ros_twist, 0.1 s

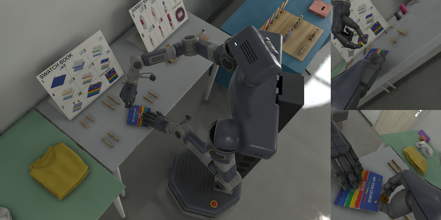R 532 -72 874, 0 0 -100, 12 99 0, 15, tips 15 30 124, 23 57 125, 6 61 126, -10 43 57, -22 42 52. L 369 -23 775, 22 -10 -97, -87 42 -25, 30, tips 55 -104 74, 26 -143 97, 4 -153 102, -18 -145 97, -40 -122 87. Base. Camera 229 691 2226, 8 -49 -87, -97 -23 5

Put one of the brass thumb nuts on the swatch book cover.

right_twist: {linear: {x: 0.000, y: 0.000, z: 0.000}, angular: {x: 0.00, y: 0.00, z: 0.00}}
right_gripper: {position: 0.000}
right_thumb: {thumb_x: 0.000, thumb_y: 0.000, thumb_z: 0.000}
right_index: {index_x: 0.000, index_y: 0.000, index_z: 0.000}
right_middle: {middle_x: 0.000, middle_y: 0.000, middle_z: 0.000}
right_ring: {ring_x: 0.000, ring_y: 0.000, ring_z: 0.000}
right_little: {little_x: 0.000, little_y: 0.000, little_z: 0.000}
left_twist: {linear: {x: -0.004, y: 0.002, z: -0.075}, angular: {x: 0.00, y: 0.00, z: 0.00}}
left_gripper: {position: 0.029}
left_thumb: {thumb_x: 0.000, thumb_y: 0.000, thumb_z: 0.000}
left_index: {index_x: 0.000, index_y: 0.000, index_z: 0.000}
left_middle: {middle_x: 0.000, middle_y: 0.000, middle_z: 0.000}
left_ring: {ring_x: 0.000, ring_y: 0.000, ring_z: 0.000}
left_little: {little_x: 0.000, little_y: 0.000, little_z: 0.000}
cmd_vel: {linear: {x: 0.000, y: 0.000}, angular: {z: 0.00}}
